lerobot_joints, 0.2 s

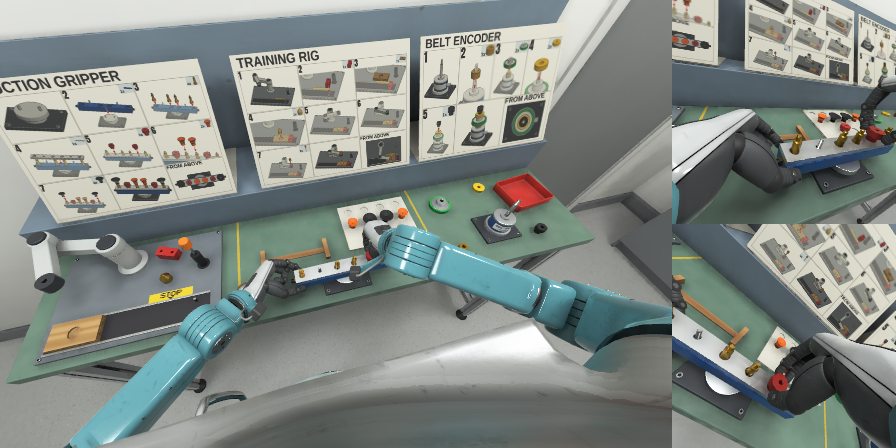R joints 16 38 -49 129 2 -89 63, 368 -172 83, 0 0 -100, 99 -11 0, 24, tips 14 28 124, 22 67 126, 4 66 125. L joints 5 28 -45 107 18 -27 68, 367 4 45, 0 -79 -62, -100 -1 1, 17, tips 15 -26 124, 14 -69 125, 6 -45 63. Torso joints 419. Base. Head -14 54. Camera 106 -18 615, 56 -14 -81, -25 -97 0
{"right_j1.pos": 16.3, "right_j2.pos": 37.8, "right_j3.pos": -48.6, "right_j4.pos": 129.4, "right_j5.pos": 2.0, "right_j6.pos": -89.2, "right_j7.pos": 63.0, "right_grip.pos": 25, "right_thumb_x.pos": 14.2, "right_thumb_y.pos": 27.8, "right_thumb_z.pos": 124.3, "right_index_x.pos": 22.1, "right_index_y.pos": 66.9, "right_index_z.pos": 125.8, "right_middle_x.pos": 3.8, "right_middle_y.pos": 66.3, "right_middle_z.pos": 125.2, "left_j1.pos": 4.9, "left_j2.pos": 27.9, "left_j3.pos": -45.5, "left_j4.pos": 106.7, "left_j5.pos": 17.6, "left_j6.pos": -27.2, "left_j7.pos": 68.4, "left_grip.pos": 17, "left_thumb_x.pos": 14.7, "left_thumb_y.pos": -25.6, "left_thumb_z.pos": 123.9, "left_index_x.pos": 14.4, "left_index_y.pos": -69.5, "left_index_z.pos": 125.2, "left_middle_x.pos": 6.4, "left_middle_y.pos": -44.8, "left_middle_z.pos": 62.7, "t1.pos": 418.9, "forward.pos": 0.0, "left.pos": 0.0, "turn_left.pos": 0.0, "pan.pos": -14.3, "tilt.pos": 54.4}

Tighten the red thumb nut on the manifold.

{"right_j1.pos": 17.2, "right_j2.pos": 42.9, "right_j3.pos": -48.8, "right_j4.pos": 129.9, "right_j5.pos": 8.4, "right_j6.pos": -80.3, "right_j7.pos": 55.7, "right_grip.pos": 32, "right_thumb_x.pos": 14.3, "right_thumb_y.pos": 24.0, "right_thumb_z.pos": 124.2, "right_index_x.pos": 22.0, "right_index_y.pos": 70.6, "right_index_z.pos": 125.8, "right_middle_x.pos": 3.8, "right_middle_y.pos": 68.9, "right_middle_z.pos": 125.2, "left_j1.pos": 4.9, "left_j2.pos": 28.1, "left_j3.pos": -45.5, "left_j4.pos": 106.7, "left_j5.pos": 17.8, "left_j6.pos": -27.1, "left_j7.pos": 68.4, "left_grip.pos": 1, "left_thumb_x.pos": 17.7, "left_thumb_y.pos": -60.6, "left_thumb_z.pos": 109.9, "left_index_x.pos": 21.0, "left_index_y.pos": -33.1, "left_index_z.pos": 109.4, "left_middle_x.pos": 6.4, "left_middle_y.pos": -44.9, "left_middle_z.pos": 62.7, "t1.pos": 418.8, "forward.pos": 0.1, "left.pos": 0.0, "turn_left.pos": 0.0, "pan.pos": -14.4, "tilt.pos": 54.4}
